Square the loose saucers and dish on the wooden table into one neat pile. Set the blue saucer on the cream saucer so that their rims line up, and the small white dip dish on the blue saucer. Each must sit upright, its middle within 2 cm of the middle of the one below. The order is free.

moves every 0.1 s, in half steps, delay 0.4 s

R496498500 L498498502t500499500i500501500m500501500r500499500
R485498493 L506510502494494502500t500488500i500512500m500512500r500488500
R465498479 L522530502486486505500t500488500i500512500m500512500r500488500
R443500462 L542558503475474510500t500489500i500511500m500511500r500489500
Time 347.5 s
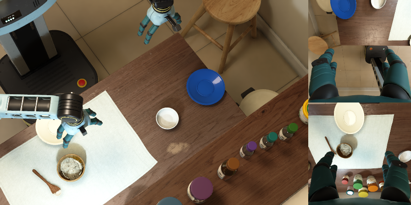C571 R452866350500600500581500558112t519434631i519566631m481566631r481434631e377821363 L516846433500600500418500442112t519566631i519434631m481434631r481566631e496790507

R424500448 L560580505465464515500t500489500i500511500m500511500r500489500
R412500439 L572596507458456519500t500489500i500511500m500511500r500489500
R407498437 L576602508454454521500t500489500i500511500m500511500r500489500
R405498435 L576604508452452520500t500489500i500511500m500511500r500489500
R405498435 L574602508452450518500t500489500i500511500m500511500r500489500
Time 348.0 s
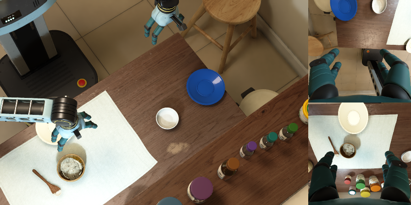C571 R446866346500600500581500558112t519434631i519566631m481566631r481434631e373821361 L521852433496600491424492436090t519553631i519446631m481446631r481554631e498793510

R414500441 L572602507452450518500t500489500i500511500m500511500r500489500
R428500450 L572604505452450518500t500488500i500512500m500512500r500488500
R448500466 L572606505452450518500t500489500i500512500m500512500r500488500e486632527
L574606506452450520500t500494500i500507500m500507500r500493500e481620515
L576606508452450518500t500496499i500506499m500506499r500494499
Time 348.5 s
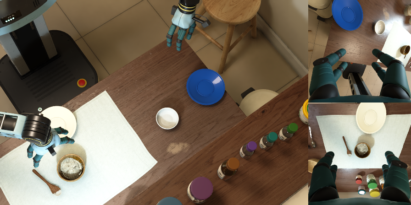C571 R428866333501600500581499558112t519434631i519566631m481566631r481434631e357822356 L536872433490590459451459423056t519535631i519463632m481463632r481537632e502815521

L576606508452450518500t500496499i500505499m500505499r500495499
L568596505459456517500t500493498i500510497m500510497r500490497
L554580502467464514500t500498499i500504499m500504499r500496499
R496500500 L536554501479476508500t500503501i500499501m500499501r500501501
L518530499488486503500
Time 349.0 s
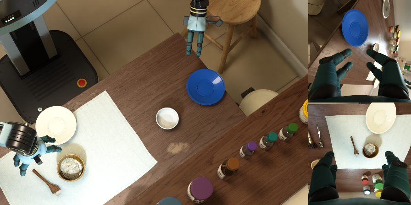C571 R420866328500600500581500558112t519434631i519566631m481566631r481434631e349823355 L552893433497570429486429431031t519522631i519475631m481475631r481525631e500842527

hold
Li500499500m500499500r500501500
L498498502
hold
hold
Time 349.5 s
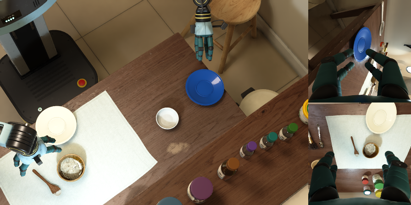C571 R420866327500600500581500558112t519434631i519566631m481566631r481434631e349823355 L561906433507556417505417444027t519522631i519479631m481479631r481521631e496859522

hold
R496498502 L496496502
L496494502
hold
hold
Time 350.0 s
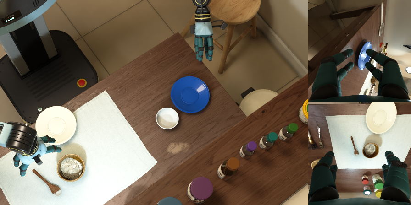C571 R420866327500600500581500558112t519434631i519566631m481566631r481434631e349823355 L561906434507556417505417445028t519522631i519478631m481478631r481522631e496860522

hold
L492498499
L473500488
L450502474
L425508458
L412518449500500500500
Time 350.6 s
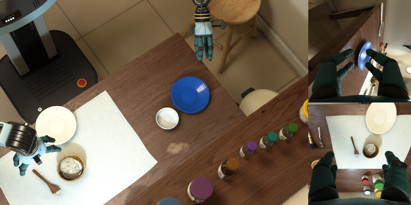C571 R420866328500600500581500558112t519434631i519566631m481566631r481434631e349823355 L561905434507556417505417445028t519522631i519478631m481478631r481522631e496859523

L428538448
L453552452
L479548454
L493532457
L497514460
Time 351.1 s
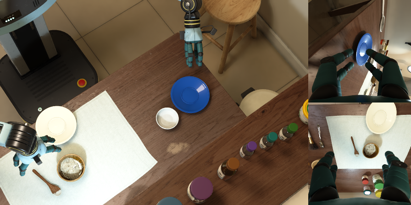C571 R420866328500600500581500558112t519434631i519566631m481566631r481434631e349823355 L550908427508556418505417444028t519522631i519478631m481478631r481522631e494858526

L499502464
L501500466
L502500468
hold
L499498488
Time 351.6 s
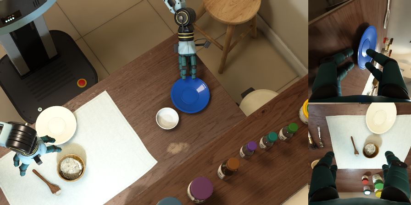C571 R420866328500600500581500558112t519434631i519566631m481566631r481434631e349823355 L546915418507556417505417444027t519522631i519479631m481479631r481522631e494864521

hold
Lt500494500m500504501r500495500
L498498500
Lt500494499m500505500r500495500
Lt500494499m500500499r500495500
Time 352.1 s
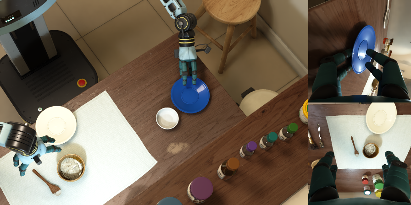C571 R420866328500600500581500558112t519434631i519566631m481566631r481434631e349823355 L547915413508556417505417444027t519522631i519479631m481479631r481522631e495866516

Lt500495500r500495500
Lt500496500r500495500
Lt500496500r500495500
Lt500495500r500495500
Lm500499500r500495500
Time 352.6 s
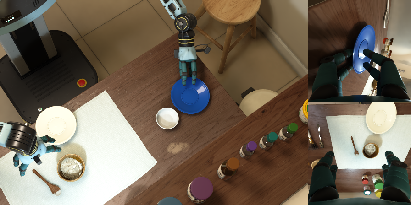C571 R420866328500600500581500558112t519434631i519566631m481566631r481434631e349823355 L547915413508556417505417444019t519514631i519479631m481481631r481516631e495866516

Lt500496500r500495500
Lt500496500r500495500
Lt500498499i500505499m500505499r500496498
Lt500492495i500516495m500517494r500487492
Lt500485490i500528487m500528487r500477484
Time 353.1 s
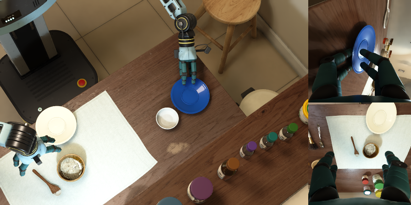C571 R420866328500600500581500558112t519434631i519566631m481566631r481434631e349823355 L547915413508556417505417444012t519507631i519479631m481479631r481508631e495866516

Lt500483488i500530483m500530483r500474480
Lt500485490i500526485r500476482
Lt500486492i500525486m500526485
Lr500477483
hold
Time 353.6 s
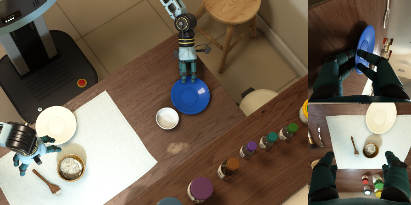C571 R420866327500600500581500558112t519434631i519566631m481566631r481434631e349823355 L547915413508556417505417444000t518500627i519488628m481488628r481500627e495866516

hold
L498482502492500499500
L496466502484500499500
L490442499472500498500
L482426497462504497500
L459420489460512497500
L433428479462522497500
L404450467474532498500t500485490r500475481
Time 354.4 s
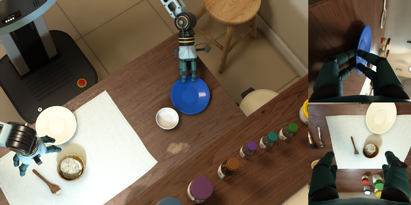C571 R420866327500600500581500558112t519434631i519566631m481566631r481434631e349823355 L547912413508552415505414449000t518500627i519488628m481488628r481500627e495866517

L383474459484540501500
L369490454492546501500
L365496452496550502500
L363496449498552500500
L363498449500554500500
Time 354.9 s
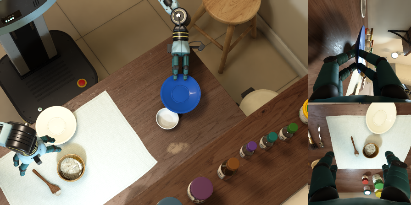C571 R420866328500600500581500558112t519434631i519566631m481566631r481434631e349823355 L535899409497531405499405469000t518500628i519488628m481488628r481500628e489871520

L361498449500554500500
L361500449500554500500
L361500449498552500500
L361498449498552502500
L361498449500554502500
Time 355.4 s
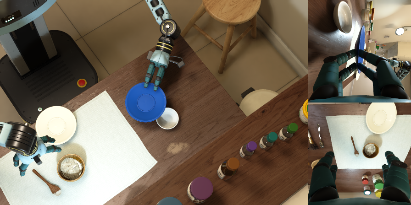C571 R420866327500600500581500558112t519434631i519566631m481566631r481434631e349823355 L507898399465529411489404473000t518500628i519488628m481488628r481500628e489874515

L362498447500554500500
L362498447500552500500
L362500447500552500500
L363500449500550500500
L367506450500546498500
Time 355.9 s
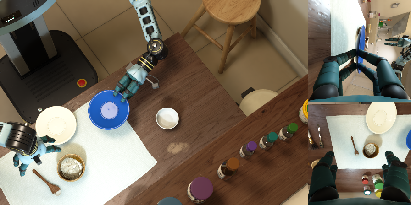C571 R420866327500600500581500558112t519434631i519566631m481566631r481434631e349823355 L479898389435528429481404479000t518500628i519488628m481488628r481501628e489878502

L377514455500540496500
L389526459503532492500
L414534471503522492500
L441536481503512492500
L467526491502504494500
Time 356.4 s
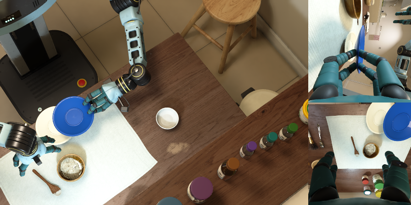C571 R420866327500600500581500558112t519434631i519566631m481566631r481434631e349823355 L451899379415528456475404487000t518500628i519488628m481488628r481501628e486881481

Li500523487m500525486r500475480
hold
L500500502
hold
hold
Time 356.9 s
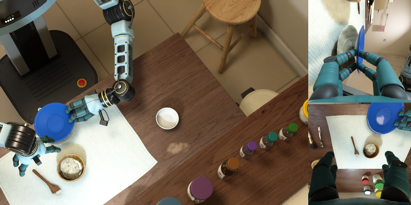C571 R420866327500600500581500558112t519434631i519566631m481566631r481434631e349823355 L437905374411532468470405489000t518500628i519488628m481488628r481501628e480882468

hold
hold
L502500502
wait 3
L498504504500500496500
L498510502503500490500
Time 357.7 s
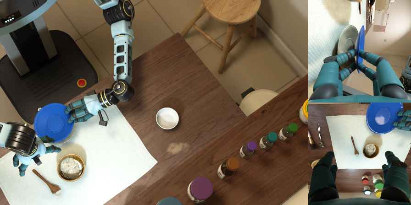C571 R420866327500600500581500558112t519434631i519566631m481566631r481434631e349823355 L437906373411533467469406488000t518500628i519488628m481488628r481501628e480882468

L496518502505500486500
L496520502505500486500
L498520502503500488500
L498516502
L500510502
hold
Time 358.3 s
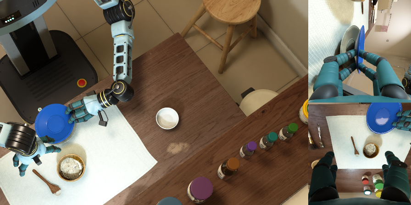C571 R420866327500600500581500558112t519434631i519566631m481566631r481434631e349823355 L437908373413537468465407487000t518500628i519488628m481488628r481501628e481881468

hold
hold
Lt501489493i500518491m500519490r500480485
L498496502t500496498i500506498m500507498r500493496
L498494502t500501500i500499500m500499500r500501500
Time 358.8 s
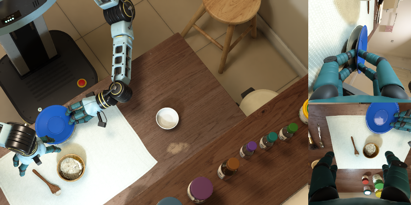C571 R420866327500600500581500558112t519434631i519566631m481566631r481434631e349823355 L436911373415542468460409486000t518500628i519488628m481488628r481500627e481881467

Lt500503500i500497500m500497500r500503500
L500494502t500504500i500496500m500496500r500504500
hold
L508496505m500498500
L515496507i500499500m500499500
L525498512
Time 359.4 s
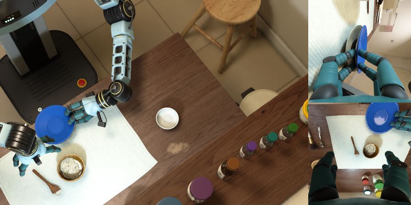C571 R420866327500600500581500558112t519434631i519566631m481566631r481434631e349823355 L436911373415542468460409486001t518503628i519485628m481486629r481503628e481881467

L533498515t500507501i500496500m500496500r500507501
L539498517t500510502i500493501m500493501r500509502
L543494519t500512502i500491502m500491502r500512502
L539482517t500509502i500494502m500495502r500510502
L533468515t500507501i500498501m500499501r500508501e514492507
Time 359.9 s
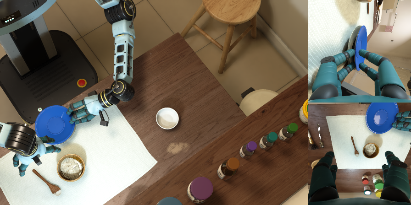C571 R420866327500600500581500558112t519434631i519566631m481566631r481434631e349823355 L439910374415542468460409486007t518506628i519482629m481483629r481506628e482881468

L523458510i500503501m500503501r500505501e512492503
L512456507m500503500
L506466504t500501500
Lr500501500
L500492504502500500500i500501500
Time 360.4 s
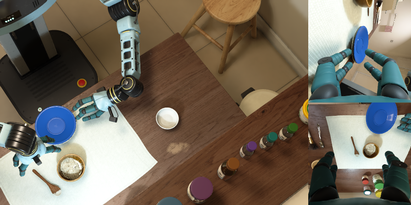C571 R420866327500600500581500558112t519434631i519566631m481566631r481434631e349823355 L447907377415542468460409486030t518520631i519474631m481475631r481520631e485879471

Lr500501500
hold
hold
L524498504504492494500t500498499i500504499m500503499r500497499
L552496506513482489500t500495499i500509498m500508498r500491498
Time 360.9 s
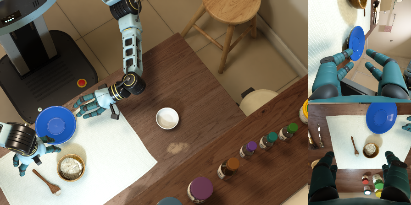C571 R420866327500600500581500558112t519434631i519566631m481566631r481434631e349823355 L448902378415542468460409485028t518522631i519477631m481478631r481522631e486878472

L590496509521470482500t500499500i500503499m500502500r500497500
L613494513528460476500t500496499i500507498m500506498r500494498
L629494514532454472500t500502501i500496501m500497501r500504501
L633492514534452471500
L633494514536450471500
L633494514536450471500
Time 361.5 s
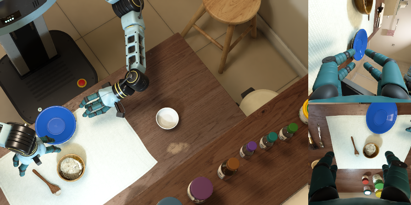C571 R420866327500600500581500558112t519434631i519566631m481566631r481434631e349823355 L455902378420548465457413477019t518519630i519483630m481482630r481517630e489876474

L633494512536448471500
L633492512536450469500
L633492512536450469500
L634492510536450469500
L634494510536450469500
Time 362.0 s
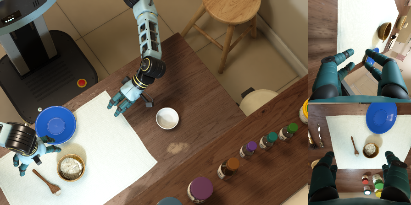C571 R420866327500600500581500558112t519434631i519566631m481566631r481434631e349823355 L482902380445572457455431443025t518520631i519480631m481480631r481520631e498867480

L630496510534452471500
L610496508528460474500
L584496508522470480500
L550496506513482485500
hold
